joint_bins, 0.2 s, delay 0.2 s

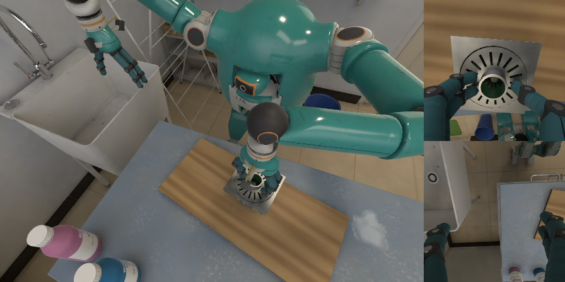R joints 24 125 15 110 -51 95 122, 352 -365 251, 0 0 -100, 0 100 0, 126, tips 0 -75 146, 12 74 147, -12 74 147. L joints 106 53 -67 102 -82 97 -27, 469 99 116, 1 2 -100, -17 -98 -2, 48, tips 0 33 146, 12 -32 147, -12 -32 147. Torso joints 439. Base. Camera 707 114 630, -50 -27 -82, -39 92 -7

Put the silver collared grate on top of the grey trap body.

128 128 128 128 128 128 128 255 128 128 128 128 128 128 128 128 128 137 132 136 135 141 137 137 98 128 128 128 128 128 128 128 128 128 128 128 128 128
